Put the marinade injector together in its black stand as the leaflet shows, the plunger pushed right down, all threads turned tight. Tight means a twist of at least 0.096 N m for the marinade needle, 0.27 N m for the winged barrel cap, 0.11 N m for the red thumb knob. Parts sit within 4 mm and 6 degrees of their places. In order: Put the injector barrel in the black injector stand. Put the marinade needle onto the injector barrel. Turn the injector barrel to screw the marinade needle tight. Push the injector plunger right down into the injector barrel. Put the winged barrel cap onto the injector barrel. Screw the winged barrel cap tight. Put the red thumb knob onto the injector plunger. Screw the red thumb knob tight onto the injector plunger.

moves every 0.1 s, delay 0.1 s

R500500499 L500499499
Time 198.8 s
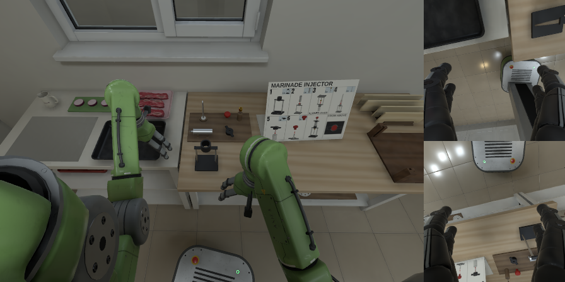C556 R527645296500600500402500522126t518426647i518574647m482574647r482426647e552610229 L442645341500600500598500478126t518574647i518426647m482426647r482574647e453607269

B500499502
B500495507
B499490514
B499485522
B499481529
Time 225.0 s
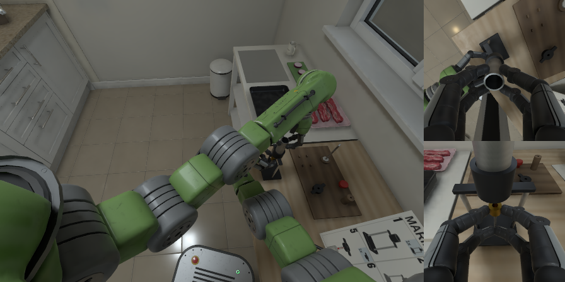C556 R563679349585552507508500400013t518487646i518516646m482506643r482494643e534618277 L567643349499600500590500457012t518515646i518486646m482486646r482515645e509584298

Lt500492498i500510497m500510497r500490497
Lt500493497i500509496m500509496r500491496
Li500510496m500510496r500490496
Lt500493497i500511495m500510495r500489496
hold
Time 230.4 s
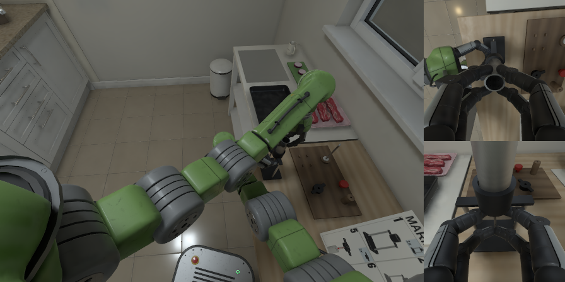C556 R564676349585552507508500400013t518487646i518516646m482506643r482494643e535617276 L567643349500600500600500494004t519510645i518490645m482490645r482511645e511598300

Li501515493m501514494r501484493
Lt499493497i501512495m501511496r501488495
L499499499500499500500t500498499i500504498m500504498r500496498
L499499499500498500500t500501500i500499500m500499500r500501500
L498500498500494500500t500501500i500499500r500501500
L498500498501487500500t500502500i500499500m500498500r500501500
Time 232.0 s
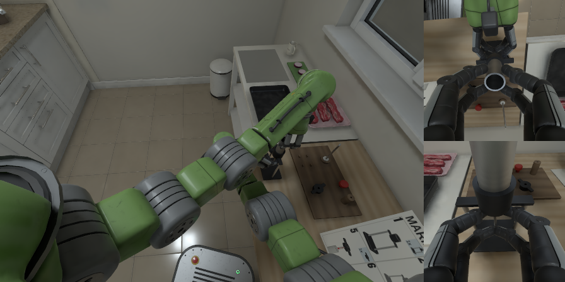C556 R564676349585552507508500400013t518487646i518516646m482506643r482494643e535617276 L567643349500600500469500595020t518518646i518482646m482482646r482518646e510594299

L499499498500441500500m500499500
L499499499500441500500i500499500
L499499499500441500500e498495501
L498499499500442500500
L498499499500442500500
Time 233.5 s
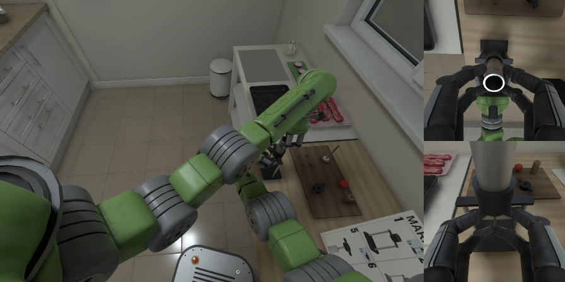C556 R564675349585552507508500400013t518487646i518516646m482506643r482494643e535617276 L567642349500600500539500408023t518520646i518481647m482481646r482519646e509584298

L499500499500441500500e501500502
L499498499500441500500
L499499498500445500500e500494501
L499498499501465500500
hold
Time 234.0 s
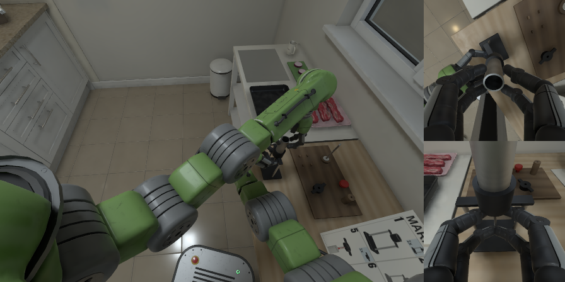C556 R564675349585552507508500400013t518487646i518516646m482506643r482494643e535617276 L567642349500600500598500478023t518520646i518481647m482481646r482519646e509582298

hold
hold
Rt500513495i499478490 Lt500496500i500505500m500504500r500496500
R499498499 L499499498500501499500
L499499498500502499500t500496500i500505500m500504500
L499499499500502500500t500496501i500505500m500504501r500496501
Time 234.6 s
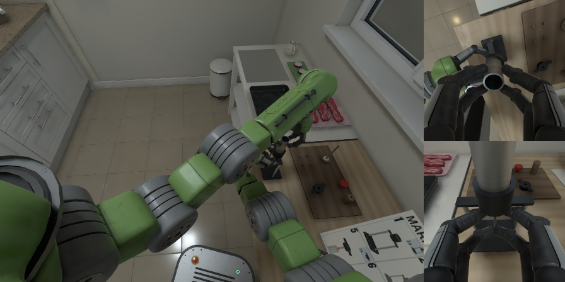C556 R564675349585552507508500400013t518487647i518516646m482506643r482494643e535617276 L567642349500600500598500478016t518516646i518484647m482484646r482516646e509582298

Ri499479491m500491496r500509496 L499499499500502500500t500496501m500504501r500496501
L499499499500503500500t500497499i500506498m500505499r500496499
Rt500512495i499480491m500492496 L499500499500510500500t500494496i500510495m500509495r500491495
Ri499480491r500508496 L499500499500520500500i500510495m500509495
Ri499480491 L499499499500536500500t500496498i500508497m500507497r500493497
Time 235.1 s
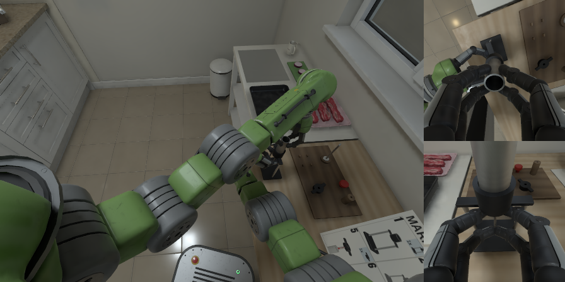C556 R564675349585552507508500400013t518487647i518516646m482506643r482494643e535617276 L567643349500600500593500462007t519512645i518489645m482489645r482512645e509583298

Ri499480491e500498502 L498498499500550500500t500494498i500511496m500509496r500490496e501510502
Ri499481491 L499498498500556500500t500492497i500513495m500512495r500487495
Ri499481491 L499499498500557500500t500491496i500515493m500514494r500485494
Ri499481491 L499499499500558500500t500490495i500517492m500515493r500483492
Ri499480492 L499499499500558500500
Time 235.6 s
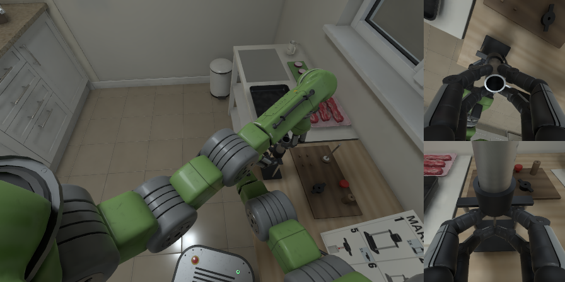C556 R564675349585552507508500400013t518487647i518516646m482506643r482494643e535616276 L567642349500600500530500405005t519511645i518490645m482491645r482511645e509587298

Rt500513495i499480492 L499498499500558500500
Ri499480492 L499498499500558500500t499491496
Ri499480491 L499498499500558500500
Ri499480491 L499499499500558500500
Rt500512495i499481492m500492497r500507497 L499498498500558500500
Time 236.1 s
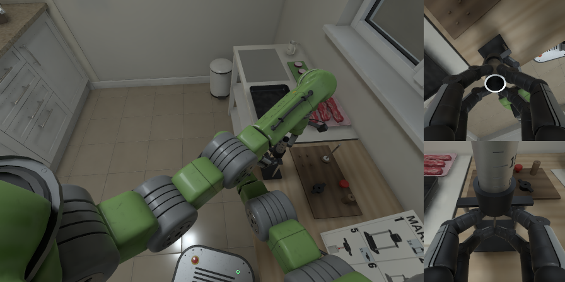C556 R564675349585552507508500400013t519487647i518516646m482506643r482494643e535616276 L567642349500600500431500428004t519510645i518491645m482491645r482511645e509591298

Ri499481492m500493497 L499498498500557500500
Ri499482492 L499498499500558500500
Rt500511495i499482492 L499498499499558500500
Ri499482493m500494497r500506497 L499498499500558500500
Ri499483493 L499499499500558500500
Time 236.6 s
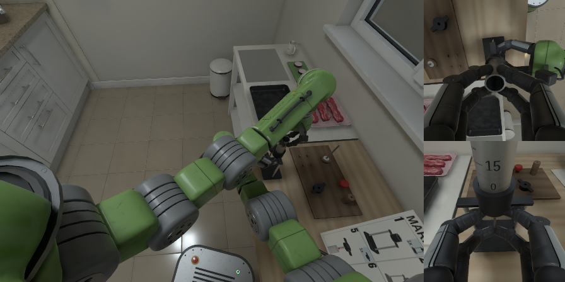C556 R564675349585552507508500400013t519486647i518516646m482506643r482494643e535616276 L567642349500600500406500535004t519510645i518491645m482491645r482511645e510594299

Rt500512495i499482493m500493497 L499498498500558500500
Ri499481492m500492496r500508496 L499498499500558500500
L499498499500558500500
L498498499500558500500
L499498499500558500500
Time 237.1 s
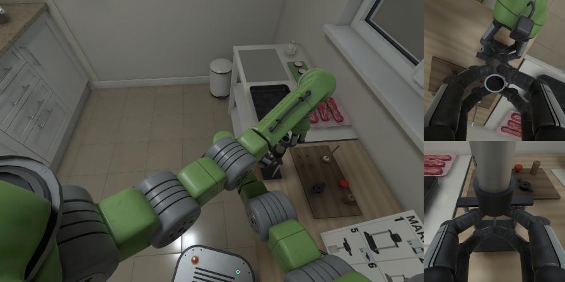C556 R564675349585552507508500400013t519486647i518516646m482506643r482494643e535616276 L567642349500600500474500597004t519510645i518491645m482491645r482511645e510596299

L499498499500558500500
L499499498500558500500
L499498498501557500500
Rt499513494i499481492 L499498498501557500500
L499498499500558500500
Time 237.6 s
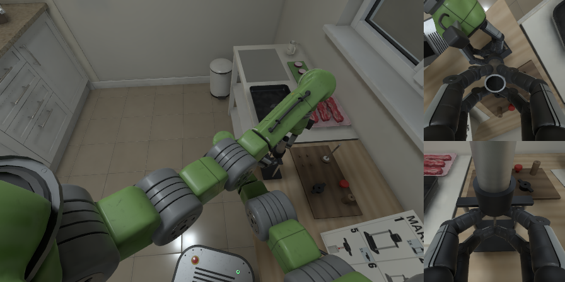C556 R564675349585552507508500400013t519486647i518516646m482506643r482494643e535616276 L567642349500600500579500562004t519510645i518491645m482491645r482511645e511598299

L499498499500558500500
Rm500491496r500509496 L499498499500554500500
Rt500514494i499480491 L499498499500535500500
Rm500490495
Ri499479491 Lt499493497i500513494m500511495r500487494
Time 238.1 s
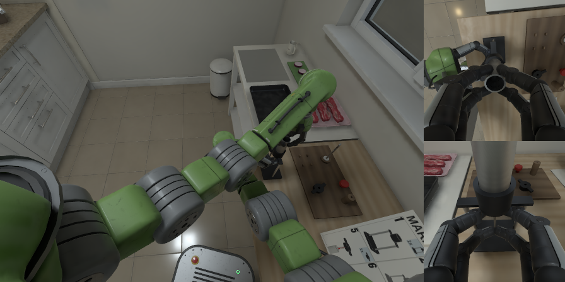C556 R564675349585552507508500400013t519487646i518516646m482506643r482494643e535616276 L567642349499600500600501493004t519510645i518491645m482491645r482511645e511598299

Lt499495498i500510495m500508496r500490496
hold
hold
hold
L499497499
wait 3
Lt500497499i500505498m500505498r500495498
L498498499500498500500t500499500i500501500m500501500r500499500
L498498499500494500500t500501500i500499500m500499500r500501500
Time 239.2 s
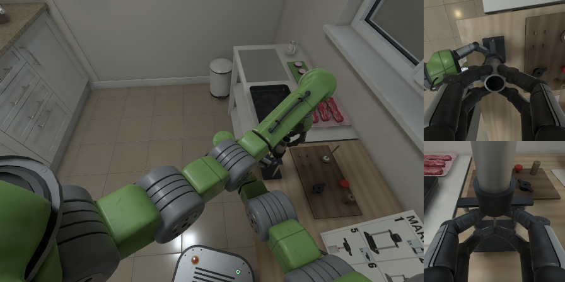C556 R564675349585552507508500400013t519487646i518516646m482506643r482494643e535616276 L567642349500600500600500495006t519511645i518489646m482490645r482512646e511598300

L499498498500488500500t500502500i500499500m500498500r500501500
L499498498500470500500t500502499i500498499m500498499r500502499
L499499498500452500500t500502499i500498499m500498499r500503499
L499499499500443500500t500503500i500496500m500497500r500504500
L499499499500441500500i500497500
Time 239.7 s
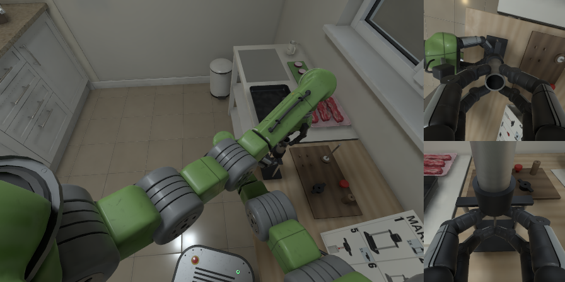C556 R564675349585552507508500400013t518487646i518516646m482506643r482494643e535616276 L567642349500600500584500555013t519515645i518486645m482486645r482516645e511596300

Ri500480492m500491496 L498499499500441500500
L498499498501442500500t499502501i500497501m500497501
L498499498501442500500t499502501i500497501m500497501r500501501
L499500498500441500500t499502501i500497501m500497501r500502501e500496501
L499499499500441500500m500498501
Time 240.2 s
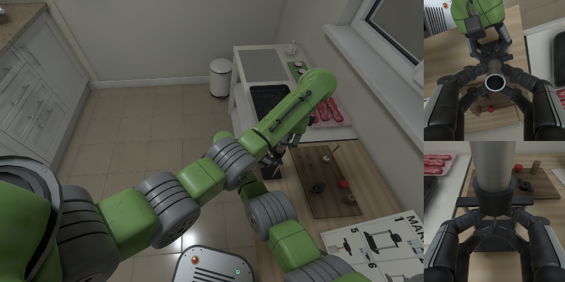C556 R564675349585552507508500400013t518487646i518516646m482506643r482494643e535616276 L567642349500600500491500600020t519518646i518482646m482483646r482519646e510594299

L499499499500441500500t500501500
L499499499500442500500t500501500m500499500
L499499499500442500500m500499500
L499499499500441499500
L499499498500441499500e499495501
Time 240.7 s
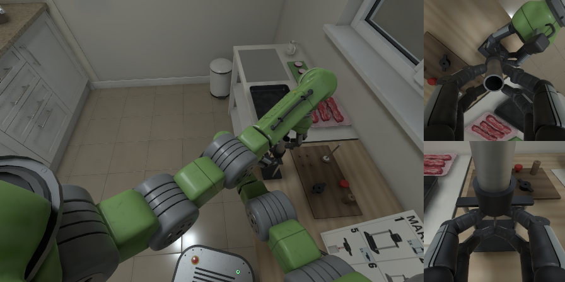C556 R564675349585552507508500400013t518487646i518516646m482506643r482494643e535616276 L567642349500600500413500549022t518519646i518481646m482481646r482519647e510590299

L499499499500441500500
L499499499500442500500
L499499499500442500500
L499499499500441500500e500493501
L499499498500442500500
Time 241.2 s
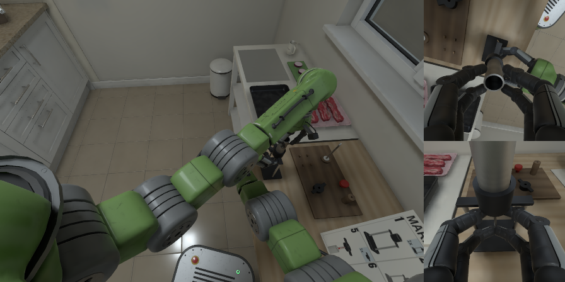C556 R564675349585552507508500400013t518487646i518516646m482506643r482494643e535616276 L567642349500600500416500446022t518519646i518481646m482481646r482519647e509586298

Rt500513495i499481492m500492496r500508496 L498499498500442500500
L499499499501441500500e499492500
L499499499501441500500e500497501
L499499499500441500500e500500501
L499499498500442500500e500500501
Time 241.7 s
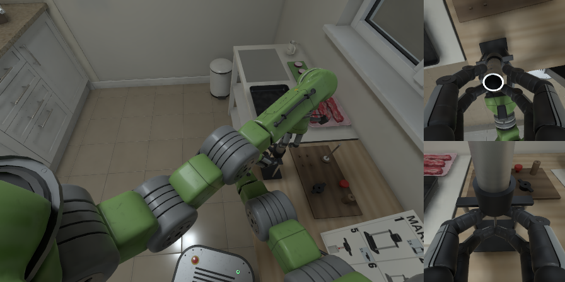C556 R564675349585552507508500400013t518487647i518516646m482506643r482494643e535616276 L567642349500600500518500402022t518519646i518481646m482481646r482519647e509584298

Rt500512495i499482493m500493497r500507497 L499499499500442500500e500501501
Ri499482493 L499499499500442500500
Rt500511495i499483493m500494497r500506497 L499499499500441500500e500496501
Ri499483493 L499498499501445500500e500499501
L499499498501466500500
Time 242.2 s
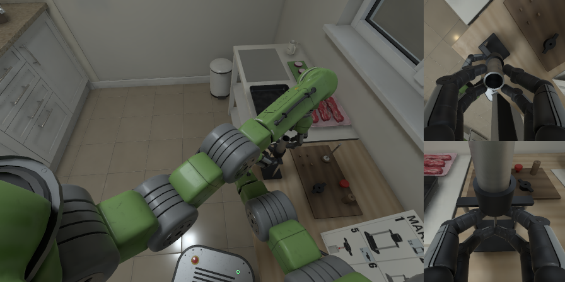C556 R564674349585552507508500400013t518487647i518516646m482506643r482494643e535616276 L567641349500600500591500459022t518519646i518481646m482481646r482519647e509582298

L499499498500487500500
Rt500512495i499482493m500493497r500507497
Ri499481492
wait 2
Ri499482493 L499499499
Ri499482493 L499500499
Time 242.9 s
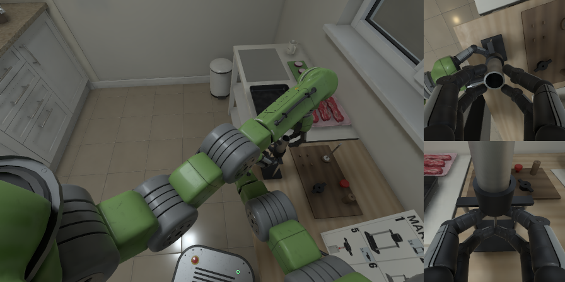C556 R564674349585552507508500400013t518487647i518516646m482506643r482494643e535616276 L567641349500600500598500478022t518519646i518481646m482481646r482519647e509582298

Ri499482493
Rt501512495i499482493
Ri499482493
Ri499482493
Ri499482492 Lt500495500i500504500m500505500r500495500
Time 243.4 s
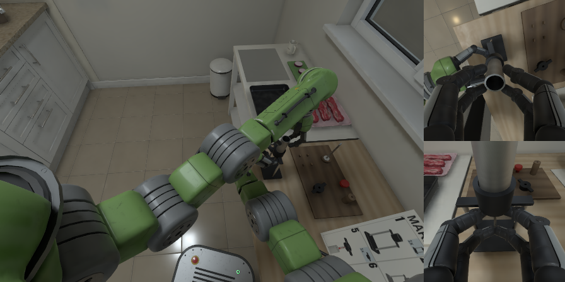C556 R564674349585552507508500400013t519487647i518516647m482506643r482494643e535616276 L567641349500600500598500478022t518519646i518481646m482481646r482519647e509582298

Ri499482492 L499499499500501500500
Ri499482493 L499499499500502500500i500504500m500505500r500495500
Ri499482493 Lt500496500i500504500m500505500r500495500
Ri499482493 L499499499501502500500t500498499i500503499m500504499r500496499
Ri499482493 L499499499501502500500t500494498i500509497m500510496r500490496
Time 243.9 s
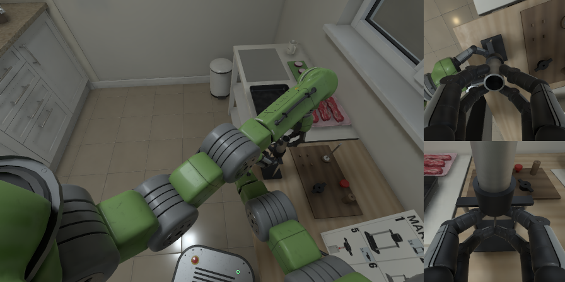C556 R564674349585552507508500400013t519487647i518516646m482506643r482494643e535616276 L567641349500600500597500476011t518513646i518486646m482486647r482513647e509582298

L499499498500507500500t500491496i500513494m500514494r500487494
L499499498500514499500m500513494r500487494
L499499499500527499500t500491496i500513494m500513494r500486494
L498499499500543500500i500512495m500512495
L498498499500554500500i500513495m500513495r500486494
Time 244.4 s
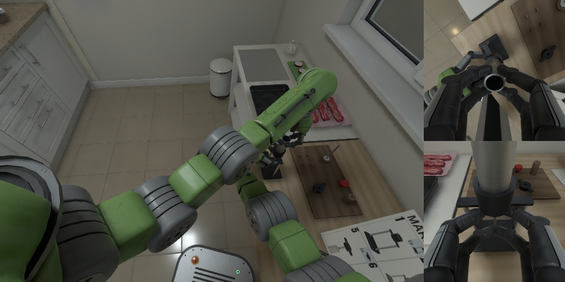C556 R564674349585552507508500400013t519487647i518516646m482506643r482494643e535616276 L567641349500600500573500432006t519510645i518489645m482491645r482511645e509584298

L499499499500558500500t499490496i500515494m500514494r500484493
L499499499500558500500t499489495i500517492m500516492r500482492
L499499499500558500500r500483492
L499498499500558500500i500516493m500514493r500485493
L499498499500558500500t499491496i500515493m500513494r500486493
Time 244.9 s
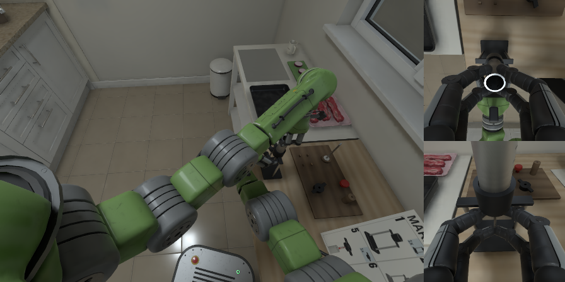C556 R564674349585552507508500400013t519487647i518516646m482506643r482494643e535616276 L567641349500600500486500401005t520510645i518489645m482492644r482509645e509588298

L499498499500557500500i500514494m500512494r500487494
L499498499500558500500m500511495
L499498499500558500500t499492496
L499498499500558500500
L499499498500558500500i500513494r500488494
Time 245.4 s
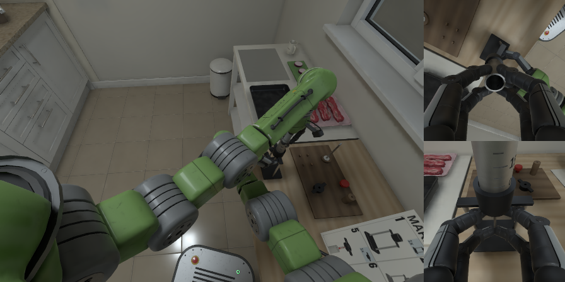C556 R564674349585552507508500400013t519487647i518516646m482506643r482494643e535616276 L567641349500600500404500474005t520510645i518489645m482492645r482509645e510591299

L499499498500558500500
L499498499500558500500
L499498499500558500500i500514494r500487494
L499498499500558500500
L499498499500558500500
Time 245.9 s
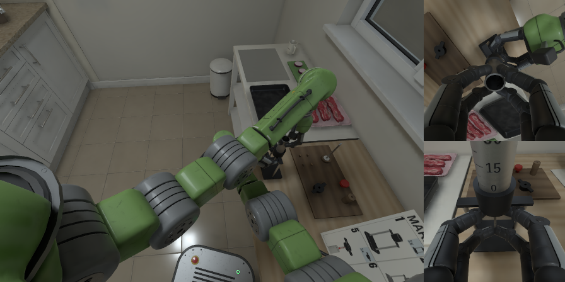C556 R564674349585552507508500400013t519487647i518516646m482506643r482494643e535616276 L567641349500600500430500572005t520510645i518489645m482492644r482509645e510594299

L499498499500557500500
L499498499500557500500
L499498498500558500500
L499498498500558500500
L499498499500558500500
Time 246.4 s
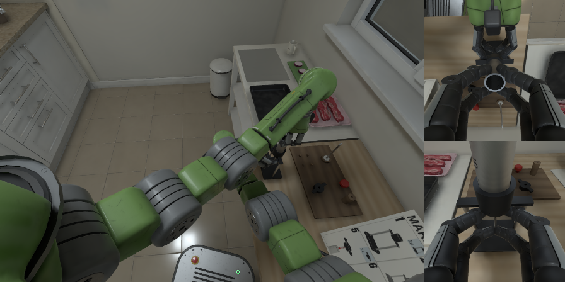C556 R564674349585552507508500400013t519487647i518516646m482506643r482494643e535616276 L567641349500600499528501596005t520510645i518489645m482492645r482509645e511596299

L499498499500558500500
L499498499500558499500
L499498499500558499500
L498498499501557500500
L499498498501557500500
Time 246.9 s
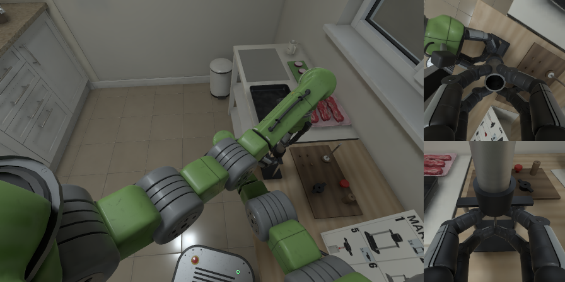C556 R564674349585552507508500400013t519487647i518516646m482506643r482494643e535616276 L567642349500600500597500523005t520510645i518489645m482492645r482509645e511597300

L499498498500545500500
L499498499500523500500
hold
hold
hold
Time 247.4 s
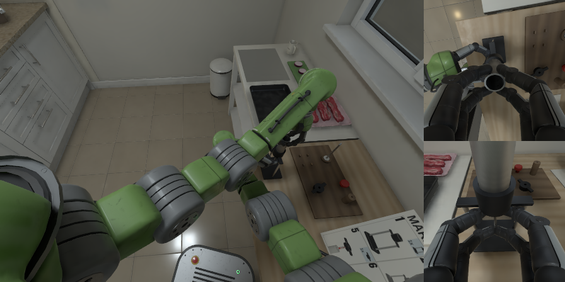C556 R564674349585552507508500400013t519487647i518516646m482506643r482494643e535616276 L567641349500600500600500492005t520510645i518489645m482492645r482509645e511598300

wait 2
L499497498
Rt499512495i501482493
Ri501482493 L499497499
Ri501482493
Ri501482493
Ri501482493 Lt499493497i500512495m500510496r500489495
Ri501482493 Lt499499499i500504498m500501499r500497498
Ri501482493 L499498499500497500500t499507501i500495501m500492501r500507501
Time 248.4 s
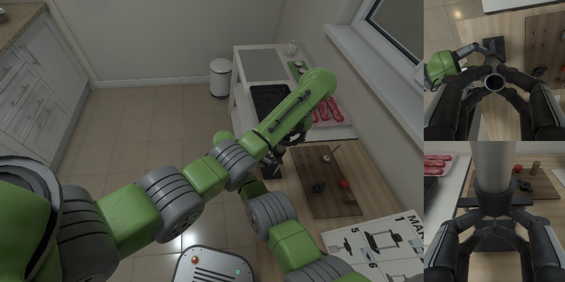C556 R564674349585552507508500400013t518487647i518516646m482506643r482494643e535616276 L567641349500600500600500493007t520511645i518488645m482491645r482510645e511598300

Ri501482493 L499498499500492500500t499509501i500492501m500489501r500510501
Ri501482493 L498498498500479500500t499508501i500491501m500489501r500510501
Ri501482493 L498499498500462500500m500492502
Ri501482493 L498500498500450500500i500498501m500497501r500502501
Ri501482493 L499499499500446500500t500499500m500500501
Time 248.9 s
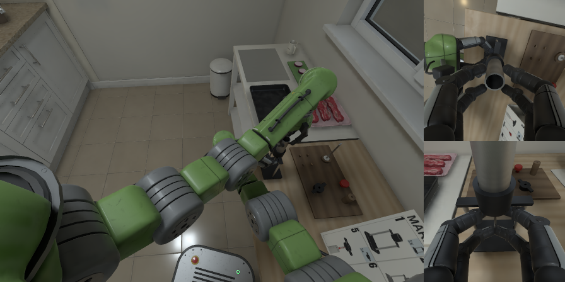C556 R564674349585552507508500400013t518487647i518516646m482506643r482494643e535616276 L567641349500600500586500551025t519520646i518479647m482479647r482520647e511597300

Ri501482493 L499500499500446500500t500499500i500501500m500501500
Ri501482493 L499500499500445500500r500499500
Ri501482493 L499499498500445500500
L499499499500445500500
L498500499500446500500
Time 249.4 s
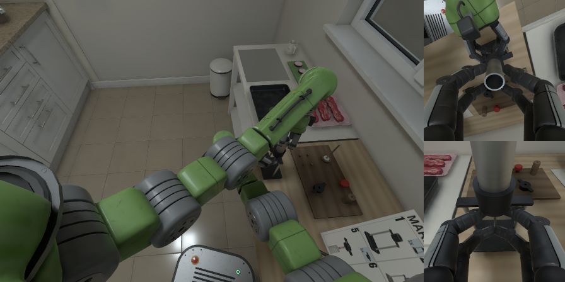C556 R564674349585552507508500400013t518487647i518516646m482506643r482494643e535616276 L567641349500600500503500600023t519519646i518480647m482480647r482520647e510594299

L499499499500446500500e499497501
L499499498500446500500
L499499499500445500500
L499499499500457500500
L499499499500479500500
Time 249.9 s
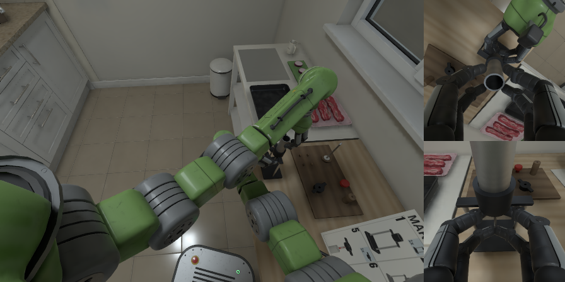C556 R564674349585552507508500400013t518487647i518516646m482506643r482494643e535616276 L567641349500600500426500567023t519519646i518480647m482480647r482520647e510591299

hold
hold
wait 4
L499500499
hold
hold
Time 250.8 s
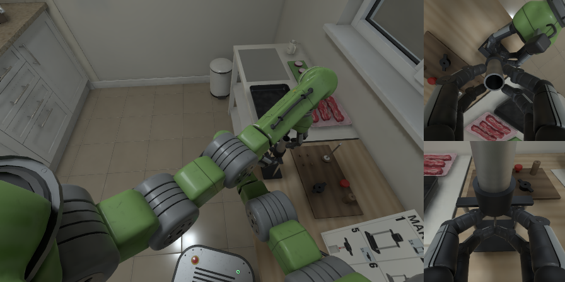C556 R564674349585552507508500400013t518487647i518516646m482506643r482494643e535616276 L567641349500600500425500566023t519519646i518480647m482480647r482520647e510591299

hold
Lt500496500i500505500m500506500r500494500
L499499499500501500500
L499499499500502500500t500495500i500505500m500506500r500494500
Lt500496500i500505500m500505500r500496500
L498499498500502500500t500498499i500504498m500505498r500496498
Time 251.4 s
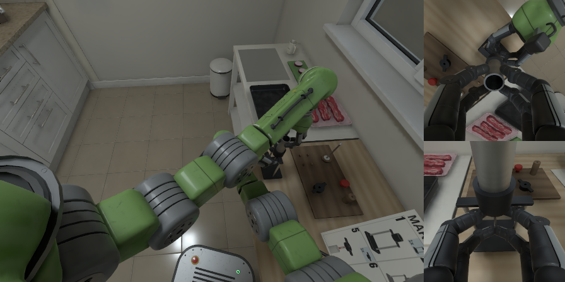C556 R564674349585552507508500400013t518487647i518516646m482506643r482494643e535616276 L567641349500600500426500567012t519514646i518486647m482486647r482513647e510591299

L498499498500504500500t500495498i500510496m500510496r500490496
L499499499500510500500t500492496i500513494m500514493r500486493
L499499499500519500500t500492496r500486494
L499498499500533500500m500510496
L499498499500544499500r500488495
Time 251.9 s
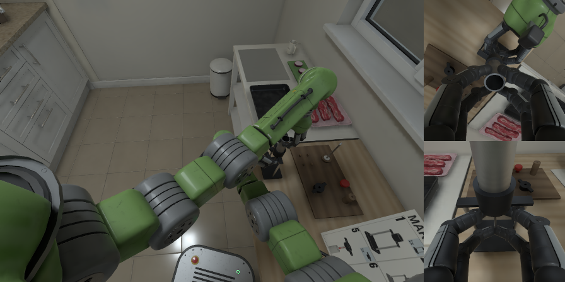C556 R564673349585552507508500400013t518487647i518516646m482506643r482494643e535616276 L567641349500600499457500590006t519511645i518489645m482490645r482511645e510592299

L499498499500549499500i500512495m500510496r500487495
L499498499501550500500t499492497i500514494m500513494r500485493
L499498499501550500500t499491496i500516493m500515493r500483492
L499498498500551500500t499490496i500516492r500482492
L499498498500551500500
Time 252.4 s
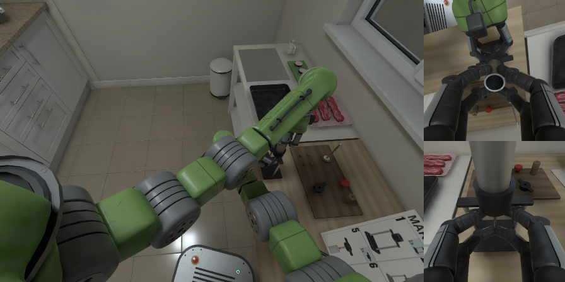C556 R564673349585552507508500400013t518486647i518515646m482506643r482494643e535616276 L567641349500600500537500593005t519510645i518489645m482491645r482510645e510595299

L499498499500547500500t499493497i500514494m500513494r500485493
Ri500485494 L499498499500530500500t499495498i500511495m500509496r500489495
Li500512495
Ri500487495m500494497r500506497 L499499499500502500500t499494497i500514494m500511495r500487494
Lt499492497i500516493m500512494r500485493
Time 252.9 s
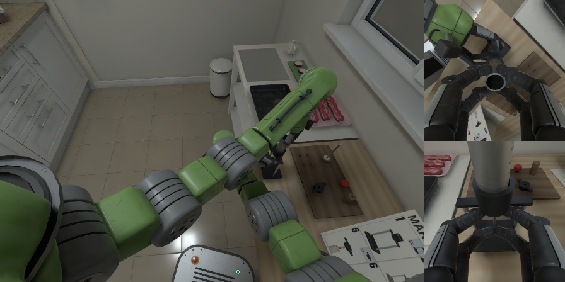C556 R564674349585552507508500400013t519485647i518515645m482506643r482494643e535616276 L567641349499600500574501568005t520510645i518489645m482493645r482510645e511595300

Lt499492496m500513493r500484492
L499498498500502500500t498491496i500517492m500514493r500483492
Rt499514494i501486496m500493497r500507497 L499498498500509499500i500517493m500513494r500484493
L499498499500518499500
L498499499500534500500
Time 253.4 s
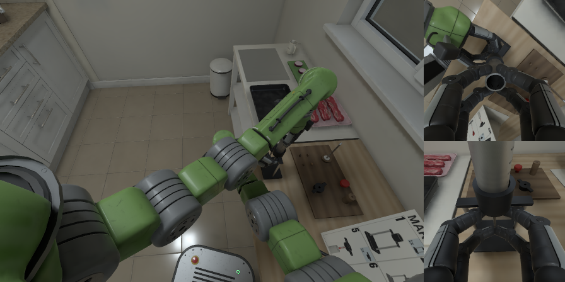C556 R564674349585552507508500400013t519486647i518515645m482506643r482494643e535616276 L567641349500600500582500558004t520510645i518489645m482494644r482509645e510596299

L499498499500545500500t498492497i500515493m500511494r500486493
L499498499500532500500t498495498i500512495m500508496r500489495
Rt500511495i501487496m500494498r500506498 L499499499500512500500t498497499i500509497m500505498r500492497
Rt501505497i501493498m500500501r500500501
Rt501504498i501495499m500501501r500499501 Li500510496m500506497
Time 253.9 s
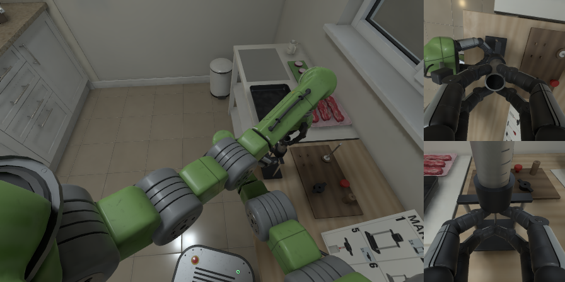C556 R564673349585552507508500400010t518488646i518514646m482507644r482493644e535616276 L567641349500600500598500518006t520510645i518489646m482493645r482509645e511596300

Rt500504499i500496499m500501500
Rt500502499i500498499m500499499r500501499 L499500499500499500500t499500499i500505497m500501498r500497498
Rt499500500i500501500m500499499r500501499 L500500499500498500500t499509501i500494500m500490501r500507500
Rt500499500i500501500m500500499r500499500 L500499499500495500500t499514502i500487501m500483502r500515501
R500500499t500499500i500502500m500502500r500498500 L500498499500493500500t499514502i500486501m500483502r500516502
R496501498t500498500i500502500m500503500r500497500 L499496499500489500500t499508501r500512501
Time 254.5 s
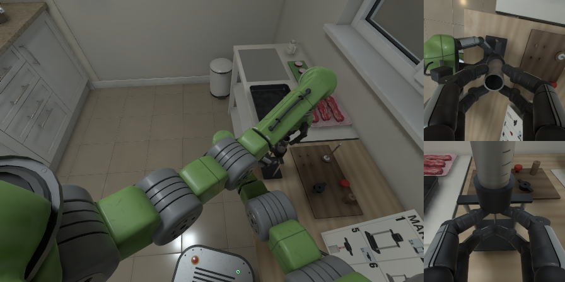C556 R563674349585552507508500400013t518487646i518516646m482508644r482492644e535616276 L567641349500600500597500525028t519523647i518479647m482479646r482521646e511596300

R491501498t500494500i500506500m500507501r500493500 L499494498500485500500i500496500m500495500r500505500
R487502498t500491500i500507501m500510502r500490502 L499492498500482500500t499500500m500499500r500501500
R486501498t500493500i500505501m500510502r500491502 L499491498500482500500t500499500
R490500498t500497500i500501501m500507502r500493502 L499493499500489500500
Ri500499500m500504501 L499497499500496500500
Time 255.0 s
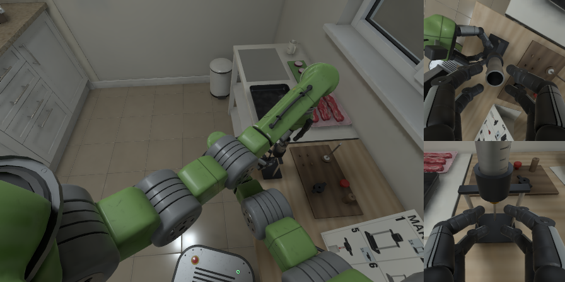C556 R558675349585552507508500400028t518478646i518522647m482519646r482481646e532615277 L567637349500600500586500550034t518525647i518475647m482475647r482526647e511594300

Rr500497501 L499499499
hold
Rm500501500
hold
R498500499t500497500i500503500m500504500r500496500 L499497498t500506500i500495500m500495500r500505500
R495500499 L499493499t500511500i500490500m500489500r500510500
